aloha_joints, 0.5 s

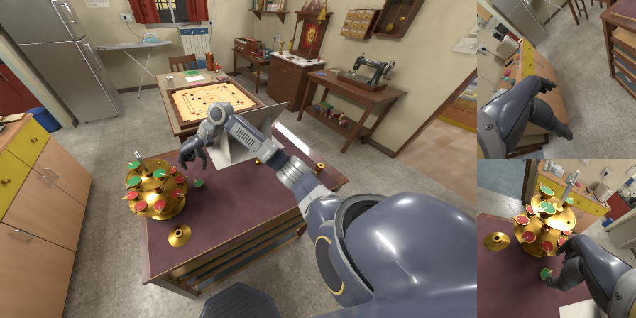R joints 24 64 -51 74 75 -85 -25, 546 -53 995, -12 6 -99, 42 91 0, 33, tips 15 13 124, 14 80 126, 6 43 74, -10 40 66, -22 39 60. L joints 88 60 -52 84 63 -83 -18, 430 556 984, 0 0 -100, -100 -9 0, 96, tips 15 12 123, 21 -106 124, 4 -106 125, -13 -107 122, -28 -104 102. Torso joints 581. Base. Head -25 45. Camera 107 -33 1445, 64 -30 -71, -42 -91 0
[1.542, 1.042, -0.912, 1.458, 1.101, -1.444, -0.317, 1.00, 0.015, 0.012, 0.123, 0.021, -0.106, 0.124, 0.004, -0.106, 0.125, -0.013, -0.107, 0.122, -0.028, -0.104, 0.102, 0.414, 1.123, -0.897, 1.297, 1.317, -1.492, -0.442, 0.35, 0.015, 0.013, 0.124, 0.014, 0.080, 0.126, 0.006, 0.043, 0.074, -0.010, 0.040, 0.066, -0.022, 0.039, 0.060, 0.581, 0.000, 0.000, 0.000, -0.435, 0.784]

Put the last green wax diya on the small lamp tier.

[1.543, 1.041, -0.912, 1.459, 1.101, -1.444, -0.318, 1.00, 0.015, 0.012, 0.123, 0.021, -0.106, 0.124, 0.004, -0.106, 0.125, -0.013, -0.107, 0.122, -0.028, -0.104, 0.102, 0.338, 1.039, -0.913, 0.975, 1.334, -1.376, -0.763, 0.35, 0.015, 0.013, 0.124, 0.015, 0.080, 0.126, 0.006, 0.043, 0.073, -0.010, 0.040, 0.066, -0.021, 0.039, 0.060, 0.581, 0.000, 0.000, 0.000, -0.434, 0.784]
